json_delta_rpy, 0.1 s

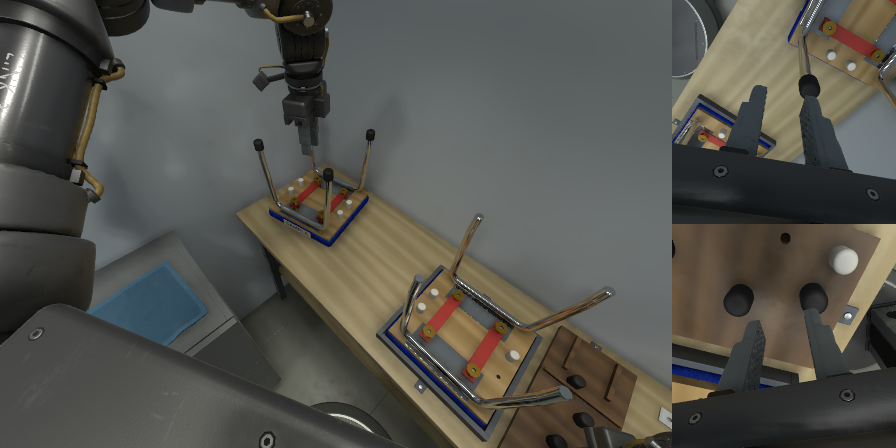R 240 -400 92, 0 -1 -100, -100 -5 0, 34. L 601 249 410, 0 -1 -100, 100 -2 0, 29. Base. Camera 124 25 752, 61 21 -76, 32 -95 0

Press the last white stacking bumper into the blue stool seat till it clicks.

{"right": {"position": {"x": -16.9, "y": -9.0, "z": -3.9}, "rotation": {"roll": 0.5, "pitch": 0.1, "yaw": -0.5}}}
